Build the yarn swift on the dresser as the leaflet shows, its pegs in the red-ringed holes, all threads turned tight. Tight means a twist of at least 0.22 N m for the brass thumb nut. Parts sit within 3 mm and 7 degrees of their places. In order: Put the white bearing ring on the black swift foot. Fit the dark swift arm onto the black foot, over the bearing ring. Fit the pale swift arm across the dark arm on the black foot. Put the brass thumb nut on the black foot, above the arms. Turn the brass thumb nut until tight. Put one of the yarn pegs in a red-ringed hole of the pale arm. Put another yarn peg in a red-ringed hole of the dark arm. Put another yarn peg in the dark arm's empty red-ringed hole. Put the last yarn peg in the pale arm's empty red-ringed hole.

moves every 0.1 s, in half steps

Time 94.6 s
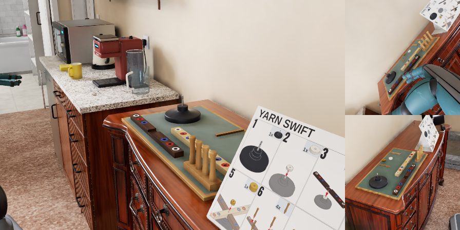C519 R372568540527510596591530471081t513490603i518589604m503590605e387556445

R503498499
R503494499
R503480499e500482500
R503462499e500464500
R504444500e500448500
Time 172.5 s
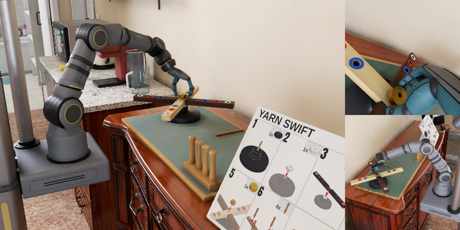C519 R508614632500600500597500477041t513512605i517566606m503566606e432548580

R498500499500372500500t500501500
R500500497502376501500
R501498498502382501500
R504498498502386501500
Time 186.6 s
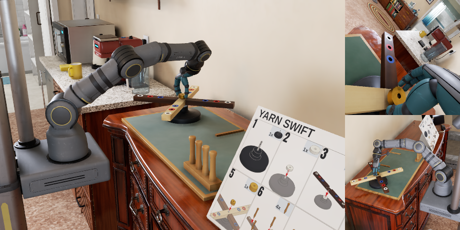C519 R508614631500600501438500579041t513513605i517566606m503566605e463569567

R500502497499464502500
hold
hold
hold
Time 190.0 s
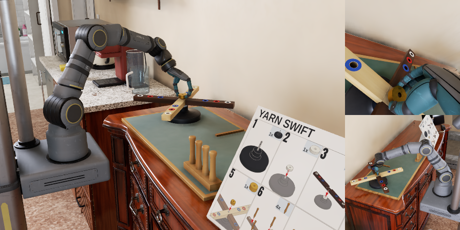C519 R508614632500600502588501452026t514520604i518558605m504559605e433550584

R501498498497632500500
R501498498497604500500
R498500499497564500500
hold
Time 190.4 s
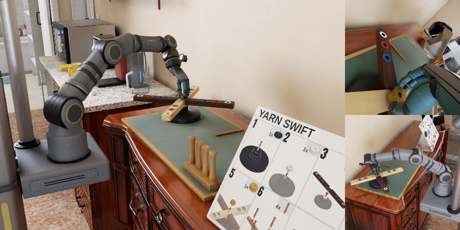C519 R509614632501600500542500409026t513520604i518558605m503559605e442565596

hold
hold
Rt503514496
Rt501507499i499495499m500498499
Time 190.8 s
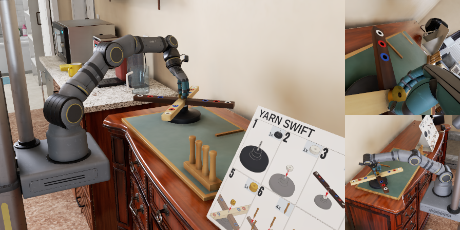C519 R508614631501600500539500408026t514520604i518558605m503558605e442566597

R501500498500498500500t499500500i500501500m500501500
R501500498500492500500t500499500
R501500498500478500500t500498500i500501500m500502500
R501500498500444500500t500498500i500502500m500502500
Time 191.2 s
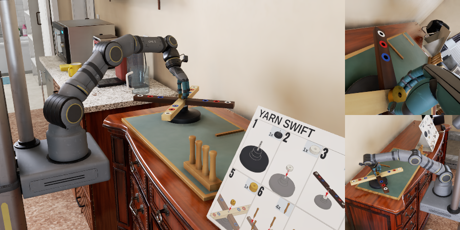C519 R509614632501600500541499409029t514518604i518560605m503560605e442565596

R501498498502408501500t500497500i500503500m500504500
R498498499500380500500t500495500i500506500m500505500
R498498499500370500500t499496500i500504500
R498498499500368500500
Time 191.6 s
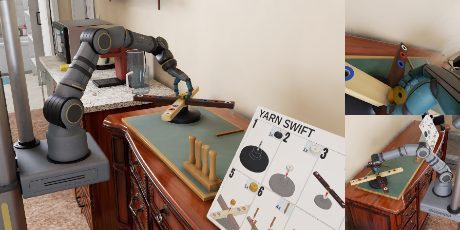C519 R509614632500600500587500450038t513514604i518565605m503565605e433551585

R498500499502368501500
R498500499502372501500i499500500
R498500499502376501500
R501498498501382498500
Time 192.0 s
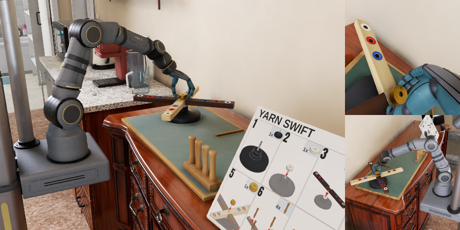C519 R508615632499600500597501524040t513513604i518566605m503566605e429544572

R502498497501386498500
R504500498502386501500
R503498500502380501500
R504498501503372502500
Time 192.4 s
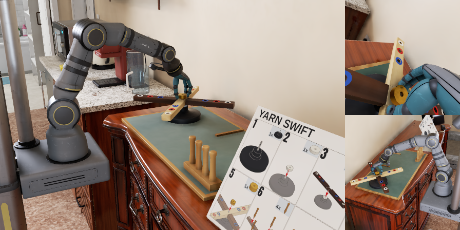C519 R508615631500600498561502579040t513513604i517566605m503566605e435544563

R502494501506368502500
R503496500505366504500
R501496498503368502500
R502498497502370504500
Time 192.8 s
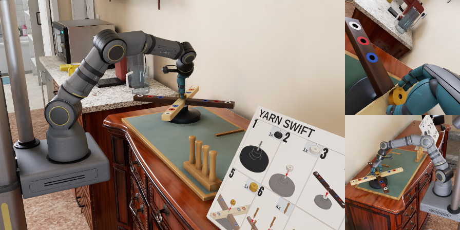C519 R508614632500600499488501599040t513513604i517566605m503566605e452554559

R502500497500374503500
R502502497500388503500
R501504498500426500500
R500502497
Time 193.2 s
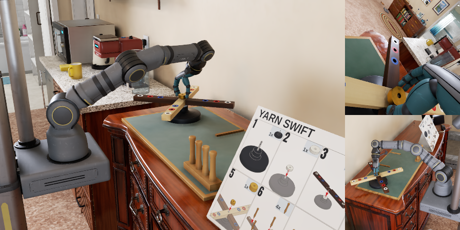C519 R508614631500600500430500571040t513513604i517566605m503566605e465573570

hold
hold
R500498500499500502500
hold
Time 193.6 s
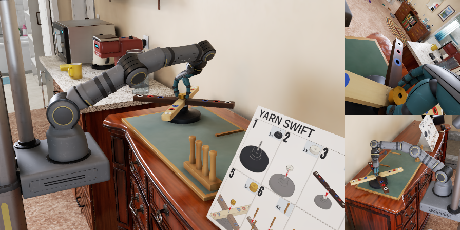C519 R508614631500600500427500568040t513513604i517566605m503566605e465574572

hold
hold
Rt500504500i500496500m500496500
Rt500505500i500495500m500495500
Ri500495500m500495500
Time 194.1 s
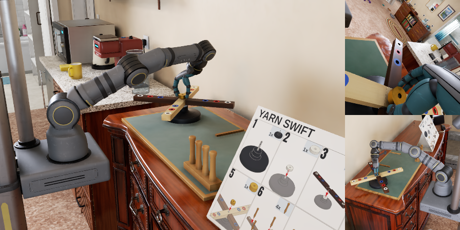C519 R508614631499600499427500568035t513515604i517563605m503563605e465575572

Rt500504500i500495500m500495500
Rt500499500i500495500m500495500
R498500499i500495500m500495500
Ri500499500m500495500
